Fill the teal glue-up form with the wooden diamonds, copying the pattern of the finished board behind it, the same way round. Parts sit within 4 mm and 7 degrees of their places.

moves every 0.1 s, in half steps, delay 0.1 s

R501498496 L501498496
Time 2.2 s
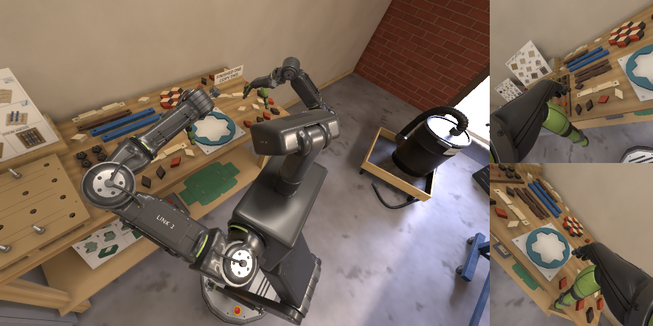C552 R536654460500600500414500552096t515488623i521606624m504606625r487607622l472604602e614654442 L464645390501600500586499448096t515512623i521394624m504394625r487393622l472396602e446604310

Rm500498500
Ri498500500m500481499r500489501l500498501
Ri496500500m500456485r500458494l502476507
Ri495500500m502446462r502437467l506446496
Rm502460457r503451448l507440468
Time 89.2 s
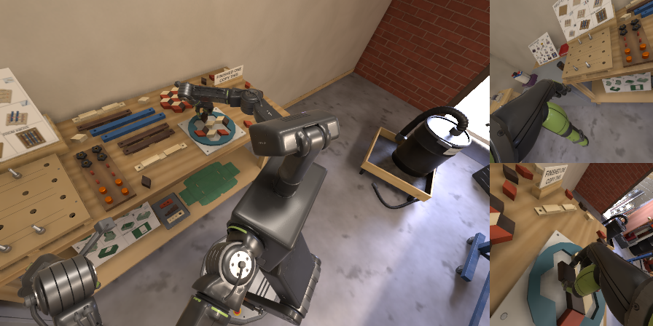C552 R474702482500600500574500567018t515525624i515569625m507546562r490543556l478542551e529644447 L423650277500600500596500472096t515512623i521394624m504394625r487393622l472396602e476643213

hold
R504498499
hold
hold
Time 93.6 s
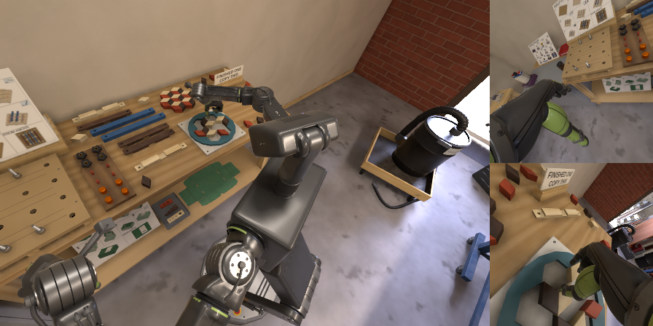C552 R489704493500600499563501577030t515516624i515577625m506544574r490540566l479539559e547644454 L423650278500600500596500472096t515512623i521394624m504394625r487393622l472396602e476643214

R589500565500484500500
R589498565500484500500
R589498565500484500500
R589498565500486500500e577492502
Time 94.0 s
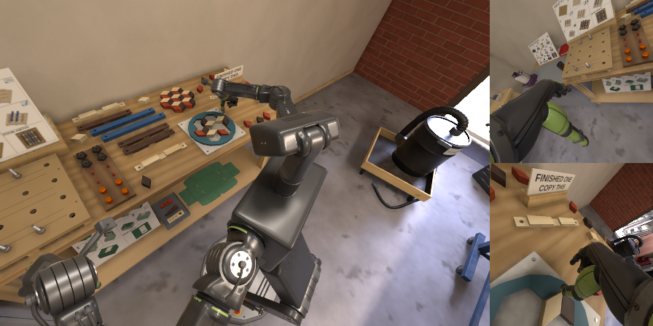C552 R508704508501600499553501585030t515516624i515577625m506544574r490540566l479539559e565644457 L423650278500600500596500472096t515512623i521394624m504394625r487393622l472396602e476643214

R589498565502486501500e569492500
R587498564502484501500e566494497
R590498563500484500500
R588496562500486500500
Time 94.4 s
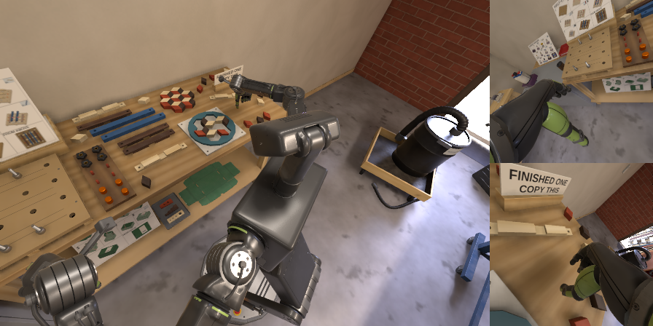C552 R527704522500600499543501590030t515516624i515577625m506544574r490540566l479539559e579642457 L423650278500600500596500472096t515512623i521394624m504394625r487393622l472396602e476643214

R589496565502486501500
R587498564502484501500
R588500562502484501500
R577502555502484501500
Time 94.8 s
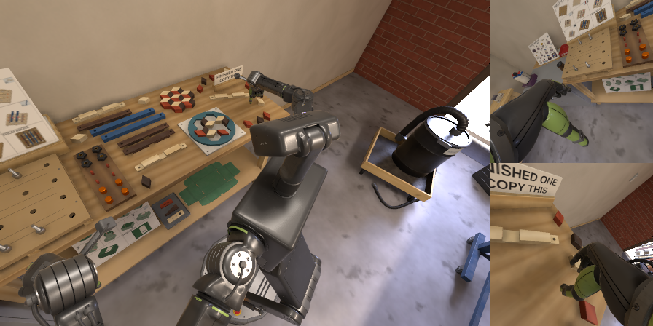C552 R545704537500600499533501595030t515516624i515577625m506544574r490540566l479539559e587643455 L423650278500600500596500472096t515512623i521394624m504394625r487393622l472396602e476643214

R563506546502486501500
R546510533501488498500
R531512522501490498500
R514506510
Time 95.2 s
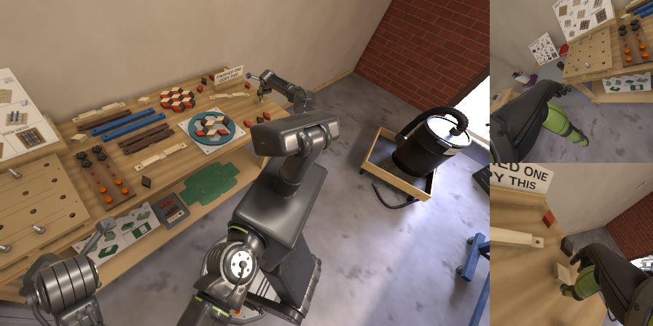C552 R556707545501600500523500597030t515516624i515577625m506544574r490540566l479539559e588644455 L423650278500600500596500472096t515512623i521394624m504394625r487393622l472396602e476643214

R504500501502498501500
hold
hold
hold
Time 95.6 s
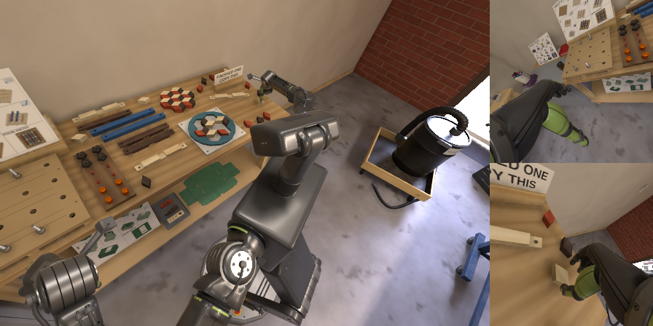C552 R557707545500600500523500597030t515516624i515577625m506544574r490540566l479539559e589645455 L423650278500600500596500472096t515512623i521394624m504394625r487393622l472396602e476643214

hold
R499498498
R497498497
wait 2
R499496498
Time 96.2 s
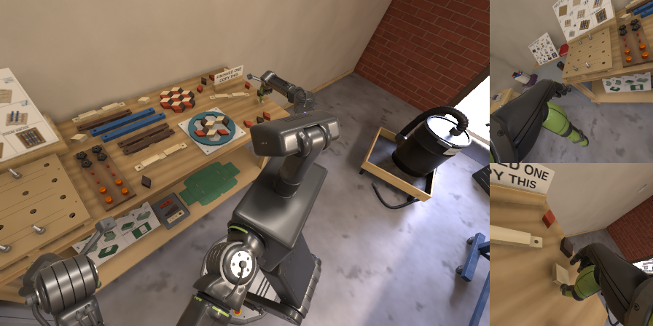C552 R556707545500600500523500597030t515516624i515577625m506544574r490540566l479539559e589645455 L423650278500600500596500472096t515512623i521394624m504394625r487393622l472396602e476643214

hold
hold
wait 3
R498508499
R498518499t500504500i500496500
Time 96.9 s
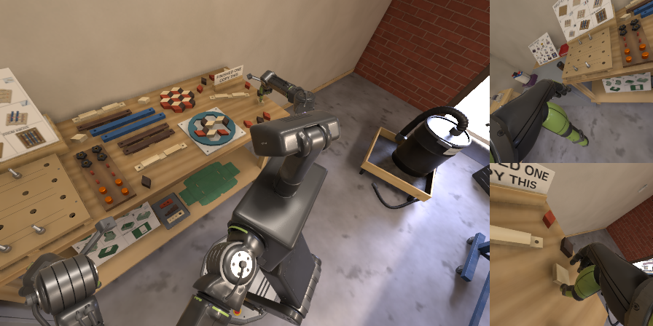C552 R556707545500600500523500597030t515516624i515577625m506544574r490540566l479539559e588645455 L423650278500600500596500472096t515512623i521394624m504394625r487393622l472396602e476643214

R498524499m500500499
R498524499t500504500i500496500m499500500
R499516498t500504500i500496500
R501506498t500504500i500496500
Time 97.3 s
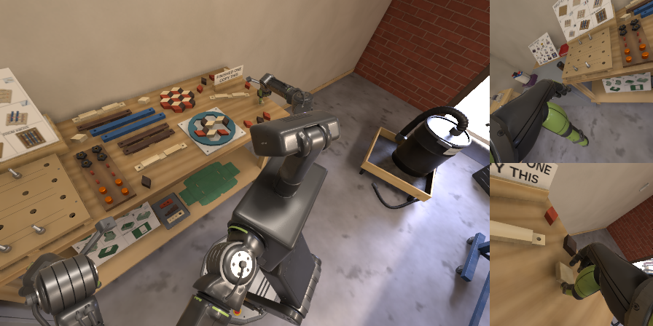C552 R555713545500600500523500597024t515520624i515573625m506544574r490540566l479539559e587646455 L423650278500600500596500472096t515512623i521394624m504394625r487393622l472396602e476643214

Rt500504500i500496500
R501498498t500504500i500496500m501500500
Rt500504500i500495500
Rt500503499i500496499
R501496498t501508498i501492498m500500497r500501498l500500498
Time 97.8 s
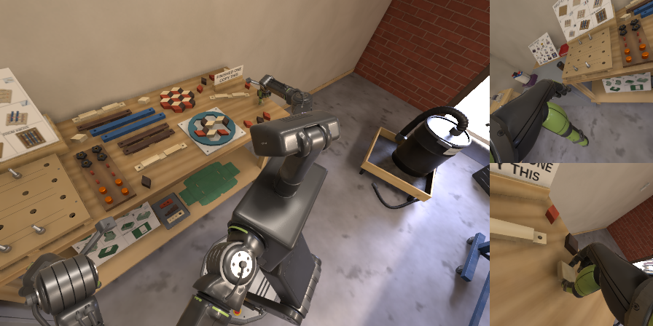C552 R556714545500600500523500597018t515524625i515570626m507543574r490540566l479539559e587647455 L423650278500600500596500472096t515512623i521394624m504394625r487393622l472396602e476643214

R501486498t501513497i501488497r500500497
R501470498500498500500m500500497r500500497l501500497
R496454493500490500500t501513497i501488497m500500497r500500497
R490444486499482502500i502487497m500500497r500500497l501501498
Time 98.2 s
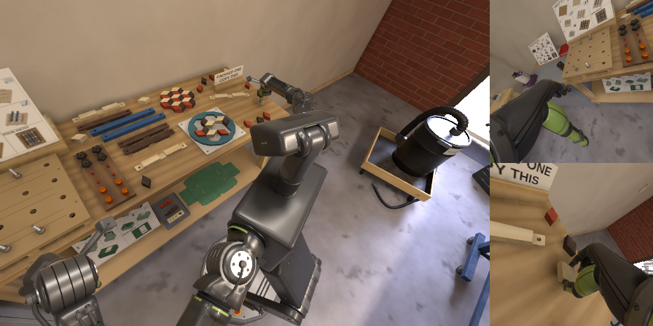C552 R555708545500600500520500598017t515525624i515569625m507543570r490540562l479540556e589645455 L423650278500600500596500472096t515512623i521394624m504394625r487393622l472396602e476643214

R479454473500474500500m500500497r500500497l500501498
R467470459498468499500
R456486445498466499500m500500497r500501497l500500498
R450494437499466502500
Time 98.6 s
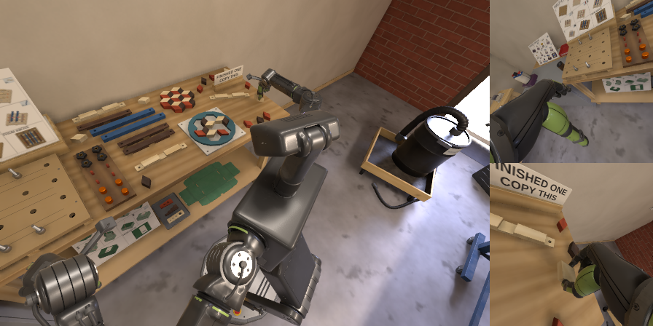C552 R549701536501600500498500600017t515525624i515569625m507544567r490540559l479541554e597643452 L423650278500600500596500472096t515512623i521394624m504394625r487393622l472396602e476643214

R448498432499464502500m500500497r500501498l500501498
R446498431500464500500
R445498433500464500500m500501498r500501498l500501498
R445498433498464501500
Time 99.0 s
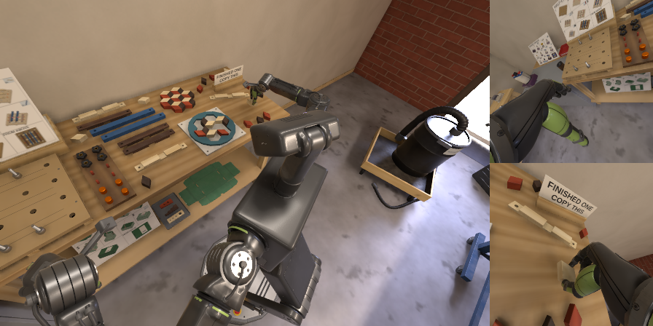C552 R537701522500600501471499596017t515525624i515569625m507544564r490541557l478542552e603642450 L423650278500600500596500472096t515512623i521394624m504394625r487393622l472396602e476643214

R447498434498464501500
R445500433500464500500r499502500
R447500434500464500500
R447498434498466499500
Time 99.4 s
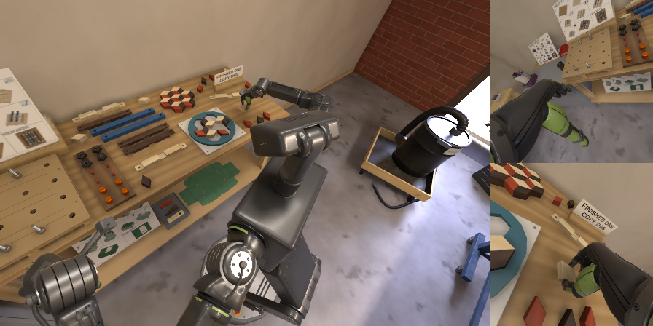C552 R526701507500600500447500585017t515525624i515569625m507545563r490543556l478542551e605642449 L423650278500600500596500472096t515512623i521394624m504394625r487393622l472396602e476643214

R447498434498466499500
R446498431499464502500
R445498433499464502500
R445498433498464499500
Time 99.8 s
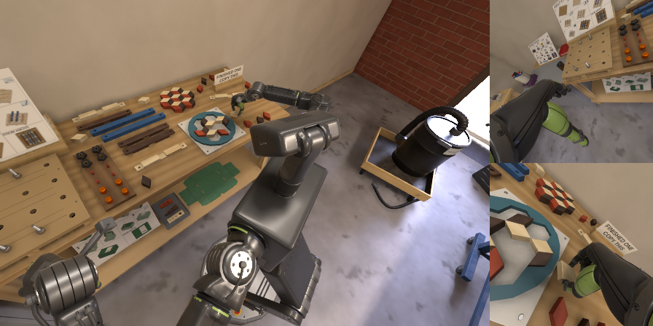C552 R514701493500600500427500568017t515525624i515569625m507545563r489543556l478542551e604642449 L423650278500600500596500472096t515512623i521394624m504394625r487393622l472396602e476643214

R445498433500464500500e482498511
R447498434500464500500e480496511
R453498442499466502500e478496510
R461500450498466499500
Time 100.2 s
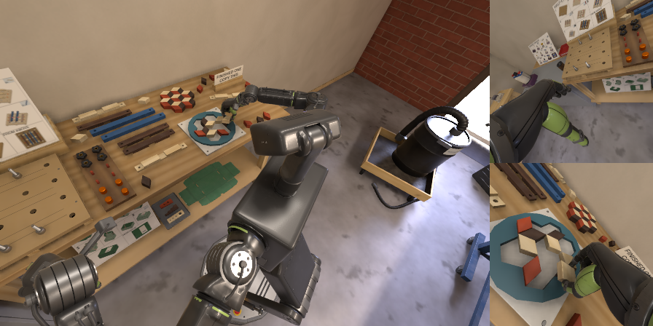C552 R503701479500600500411500546017t515525624i515569625m507545563r489543556l478542551e599642451 L423650278500600500596500472096t515512623i521394624m504394625r487393622l472396602e476642213

R473500465500470500500
R484502478500476500500
R493502489
hold
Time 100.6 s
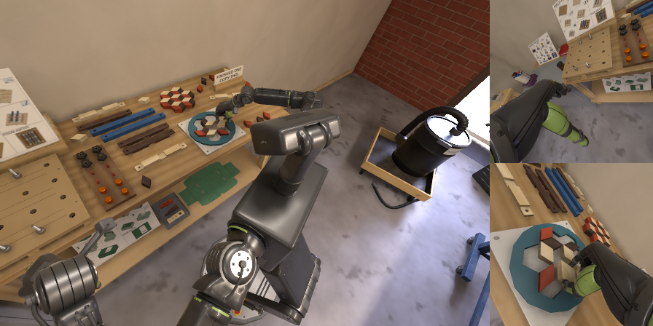C552 R499702474500600500405500530017t515525624i515569625m507545563r489543556l478542551e596642453 L423650278500600500596500472096t515512623i521394624m504394625r487393622l472396602e476642213

R501498498499500502500
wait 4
R502498501
hold
R502498501
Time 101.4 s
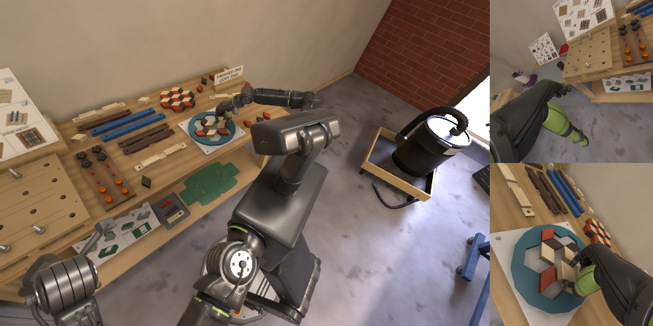C552 R499702474500600500405500530017t515525624i515569625m507545563r489543556l478542551e596642452 L423650278500600500596500472096t515512623i521394624m504394625r487393622l472396602e476642213

hold
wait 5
R501502498
R499506498502500501500
R499510498
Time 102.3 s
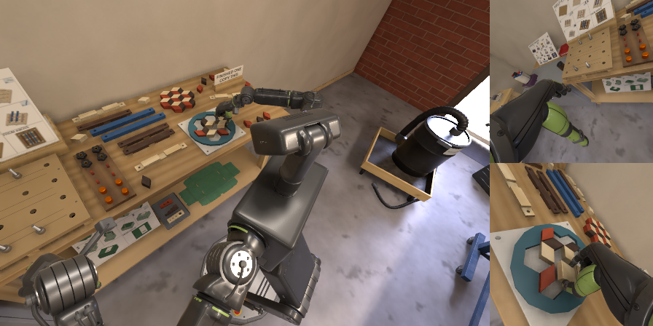C552 R499703474499600500405499530017t515525624i515569625m507545563r489543556l478542551e596642452 L423650278500600500596500472096t515512623i521394624m504394625r487393622l472396602e476642213

R501512498
R502514501
R500516500
R501518498
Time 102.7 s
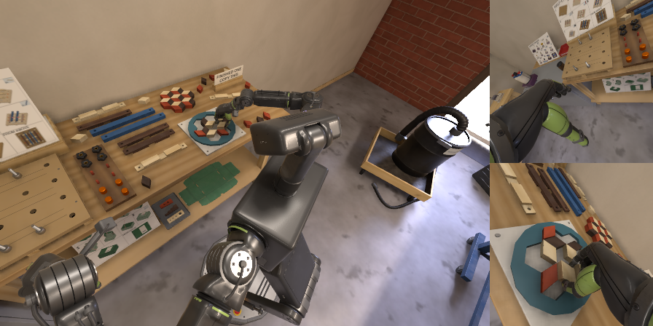C552 R499706473499600501405499530017t515525624i515569625m507545563r489543556l478542551e596643453 L423650278500600500596500472096t515512623i521394624m504394625r487393622l472396602e476642213

R502518499
R502516501
R502514501
hold
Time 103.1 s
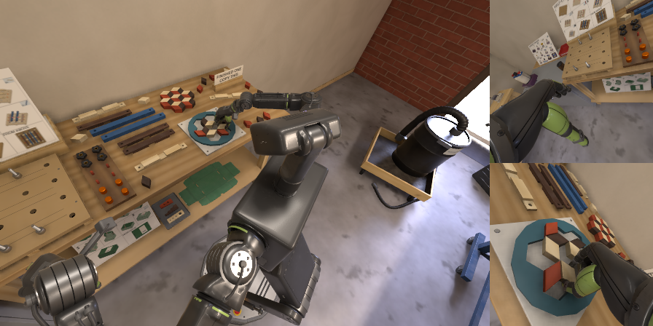C552 R499710474499600501405499530017t515525624i515569625m507545563r489543556l478542551e595644453 L423650278500600500596500472096t515512623i521394624m504394625r487393622l472396602e476642213

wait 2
Rt500506499i501493499
Rt501500500i500499500
Rt500498500i500502500
Rt500496500i500504500
Rt500493500i500507500m500499503r500499502l500499501
Rm500500506r500498506l501497503
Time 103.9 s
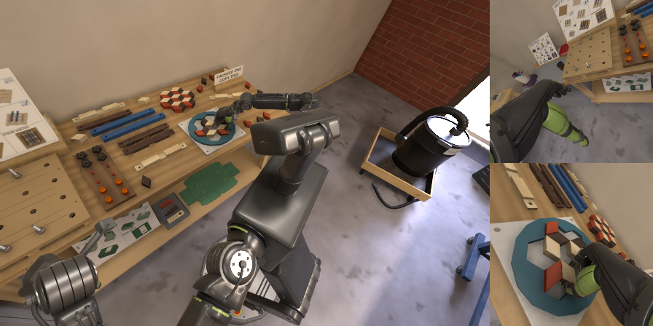C552 R499710473499600501405499530022t515521624i515572625m507544563r489543556l478542551e595644453 L423650278500600500596500472096t515512623i521394624m504394625r487393622l472396602e476642213

Rm500499507r500499504l501498505
Rm500500506r501497504
Rm500500505r501498504l500500502
Rl500501503
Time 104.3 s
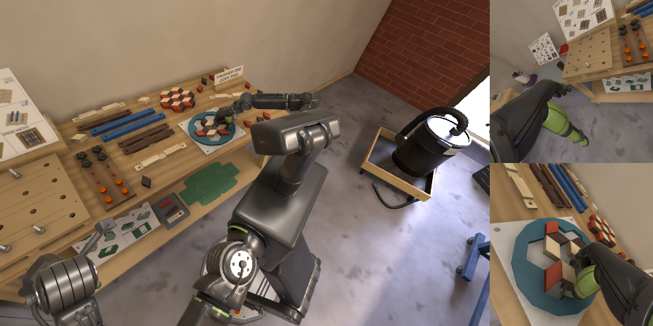C552 R499710473499600501405499530029t515517624i515577625m507543571r490540562l479539556e595644453 L423650278500600500596500472096t515512623i521394624m504394625r487393622l472396602e476642213

Rr500500502
Rm500500501r500500502l500500502
R501490498l500500501
R501478498l501499502
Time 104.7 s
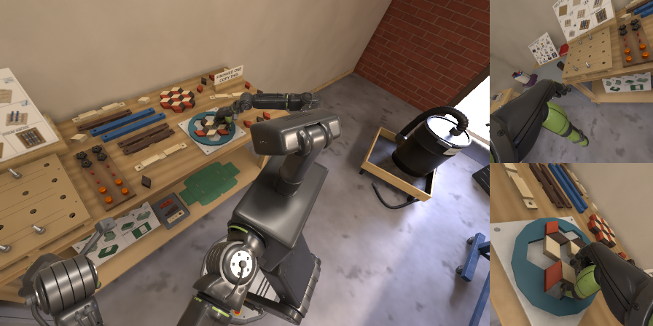C552 R499710473499600501405499530029t515516624i515577625m507544574r490540565l478540558e595644453 L423650278500600500596500472096t515512623i521394624m504394625r487393622l472396602e476642213

R504472501500498500500
R511472505500494500500
R527480514500492500500
R544490526500490500500
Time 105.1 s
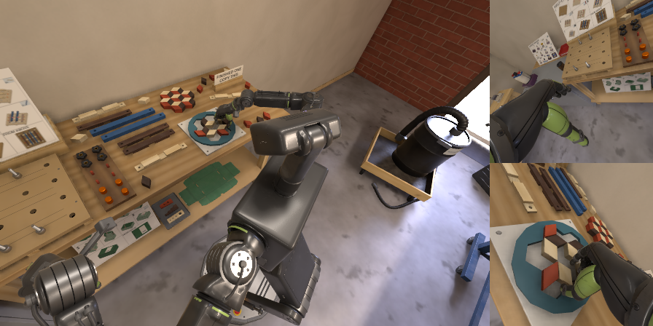C552 R500705474499600501404499528029t515516624i515577625m507544574r491540566l479539560e597643452 L423650278500600500596500472096t515512623i521394624m504394625r487393622l472396602e476642213

R564498538500486500500
R580498547500486500500
R589498552498486499500
R591500553498486499500
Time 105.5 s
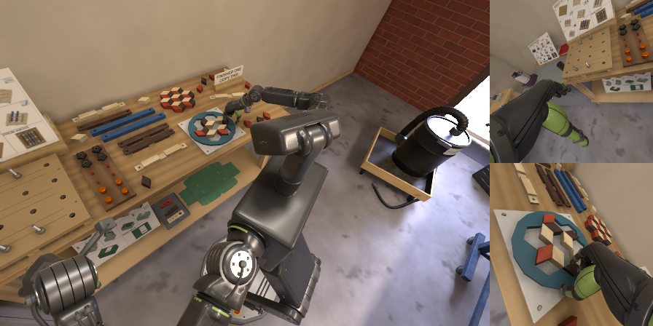C552 R515704483499600501402499519029t515516624i515577625m507544574r491540566l479539560e607641448 L423650278500600500596500472096t515512623i521394624m504394625r487393622l472396602e476642213

R591500553500486500500
R591498551501486498500
R589498550501484498500
R589498552500484500500
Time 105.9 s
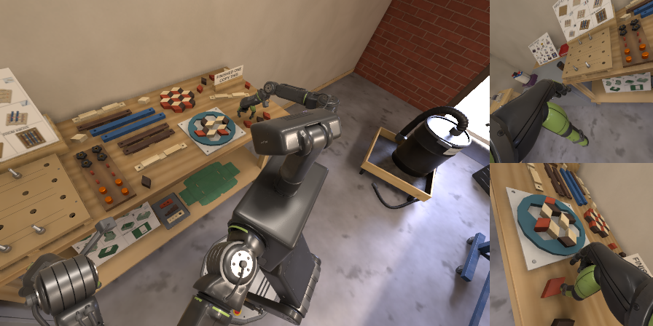C552 R534704495500600500400500508029t515516624i515577625m507544574r491540566l479539560e612639445 L423650278500600500596500472096t515512623i521394624m504394625r487393622l472396602e476642213

R589500552500486500500
R589498552501486498500
R582500548501486498500
R571504540499486498500
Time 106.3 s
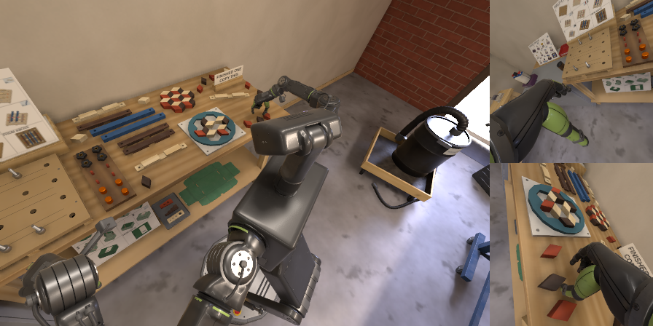C552 R551704505499600500400499499029t515516624i515577625m507544574r491540566l479539560e611639445 L423650278500600500596500472096t515512623i521394624m504394625r487393622l472396602e476642213

R555508531499486498500
R537512522501490498500
R521510513501494498500
R509504505501496498500
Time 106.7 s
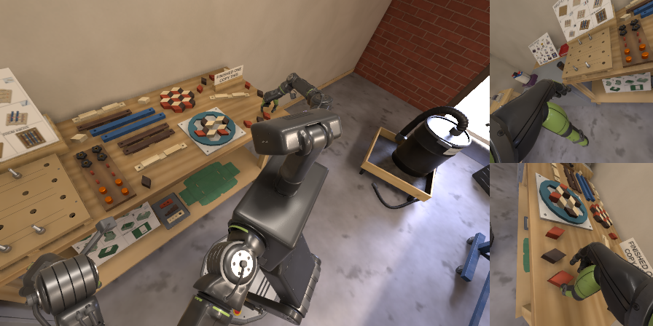C552 R564707513500600499401500489029t515516624i515577625m507544574r491540566l479539560e604642449 L423650278500600500596500472096t515512623i521394624m504394625r487393622l472396602e476642213

hold
hold
hold
hold
hold
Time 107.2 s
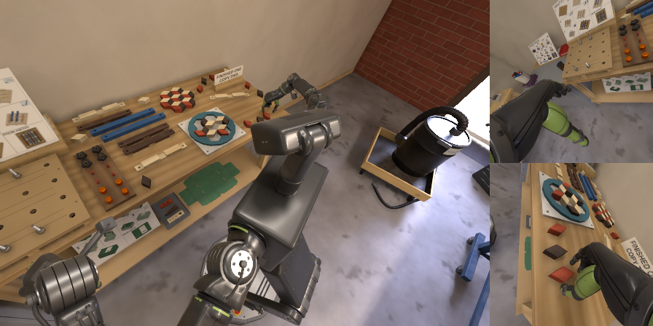C552 R565707513500600500401500488029t515516624i515577625m507544574r491540566l479539560e603642449 L423650278500600500596500472096t515512623i521394624m504394625r487393622l472396602e476642213

hold
R498498499
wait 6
R497506497
R495516496i500499500
R495524496502500501500t500505500i500495500r499501499l500500499
R499524498r499501500
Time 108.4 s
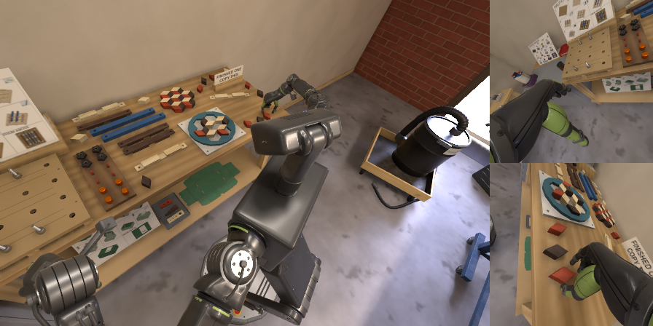C552 R564710513500600500401500488029t515516624i515577625m507544574r491540566l479539560e603643450 L423650278500600500596500472096t515512623i521394624m504394625r487393622l472396602e476642213

R501516498t500501500i500499500
R500506500t500505499i500494499m500500499r500500499
R498502499t500504500i500495500m499500500r501500500
Rl500500501
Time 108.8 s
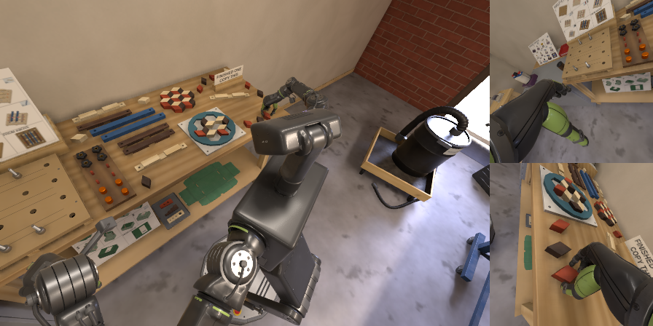C552 R564713513500600500401500488021t515522624i515571625m507544574r490540565l479539559e602644450 L423650278500600500596500472096t515512623i521394624m504394625r487393622l472396602e476642213

R499498498t500499500i500501500m500500501r500500501
Rt500504499i500496499m501500500r499500500l500500499
R501494498t501509498i501491498m500500497r499500497l500500497
R500484500t501513498i502487497r500500497l501500497
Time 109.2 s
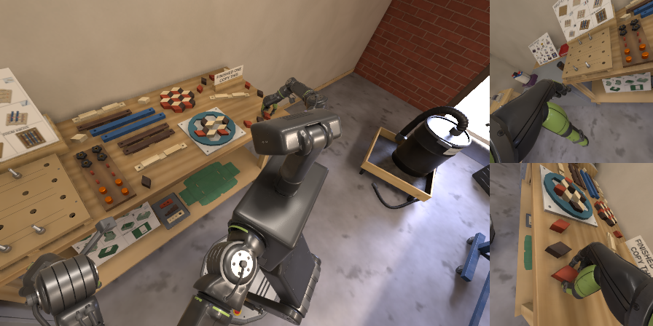C552 R564713513500600500401500488019t515523624i515569625m507543574r490540566l479539559e602644450 L423650278500600500596500472096t515512623i521394624m504394625r487393622l472396602e476642213

R499470498m500500497r500500497l501501497
R494454494500496500500i501488497m500500497r500500497
R485446487500492500500m500500497l501500498
R468456474498488499500m500500497r500500497l500500498
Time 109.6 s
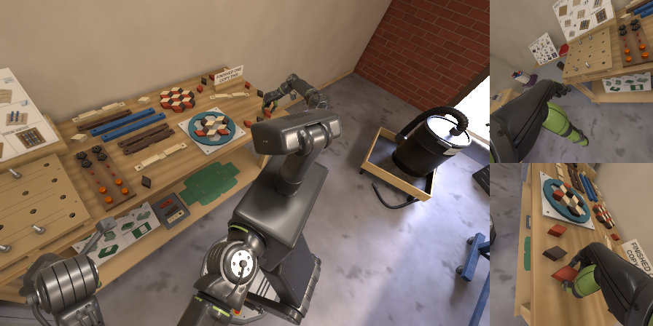C552 R562705512500600500401500485017t515524624i515568625m506544569r490540561l479540555e605642449 L423650278500600500596500472096t515512623i521394624m504394625r487393622l472396602e476642213

R451472462498486499500t501512497m500500497l500500498
R433486451500484500500m500500497r500501497l500500498
R424494441500484500500
R419498438499484502500m500501497r500501498l500501498
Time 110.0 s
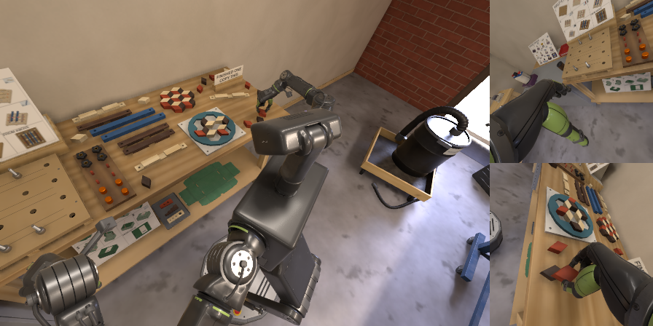C552 R550701502501600500403501474017t515524624i515568625m506544565r490541558l479540553e607640447 L423650278500600500596500472096t515512623i521394624m504394625r487393622l472396602e476642213

R419498438499484502500
R419498438500484500500
R419498438500484500500r500501499l500501499
R419500438499484502500
